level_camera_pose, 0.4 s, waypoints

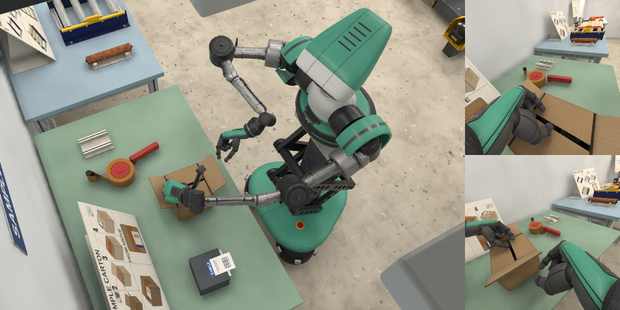R 30 1425 845, -30 71 -63, -91 0 43, 4, tips 15 33 124, 16 61 125, 6 44 74, -10 40 66, -22 39 60. L -127 1443 730, 13 87 48, 96 2 -28, 16, tips 16 -25 124, 16 -68 125, 6 -44 69, -10 -41 61, -21 -40 55. Base. Camera 1577, 4 86 51, 100 -5 0
R508856461470571437409500543004t500500500i500500500m500500500r500500500l500500500 L468861433513587548596502472016t500500500i500500500m500500500r500500500l500500500 B500500500

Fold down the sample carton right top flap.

R508857461470571436410500543004 L468861433513587548596502472021t499504500i500497501m500500504r500500503l500500502
